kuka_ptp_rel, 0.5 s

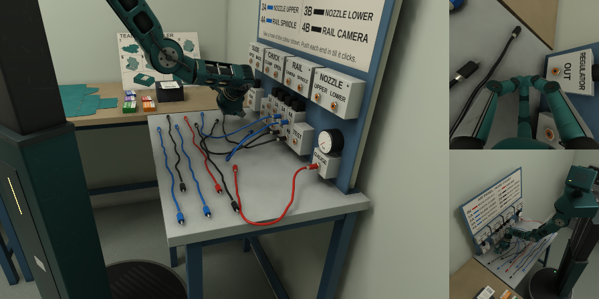R joints 29 24 55 42 -89 -5, 581 -104 42, 74 22 -64, 55 -74 38, 0, tips 0 -8 153, 6 4 153, -7 4 153. Torso joints 812. Base. Camera -360 -697 444, 73 50 -46, 57 -82 2

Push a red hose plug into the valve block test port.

PTP_REL {A1 5.98, A2 -4.91, A3 11.77, A4 0.56, A5 -6.66, A6 3.55}
GRIP(24.6)
SET_thumb({thumb_x 0.0, thumb_y -18.9, thumb_z 2.5})
SET_index({index_x 19.9, index_y 11.0, index_z 3.1})
SET_middle({middle_x -16.8, middle_y 9.8, middle_z 3.3})
